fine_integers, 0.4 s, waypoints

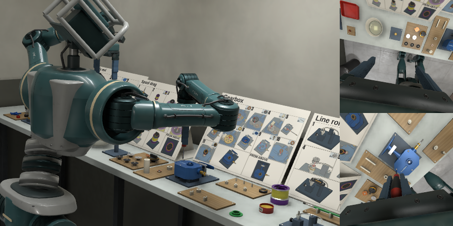R 442 -70 937, 0 0 -100, -59 -80 0, 20. L 330 276 1131, 0 0 -100, 0 -100 0, 110. Base. Camera -811 -1435 1416, 64 74 -20, 76 -64 5
44164,-7035,93701,-29801,9804,-28,2048,33047,27588,113124,31412,-2,-3,11000,0,0,0

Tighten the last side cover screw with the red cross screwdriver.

44209,-7104,93785,-31010,-4673,-80,44,33045,27576,113123,31413,-2,-2,11000,-1,0,0
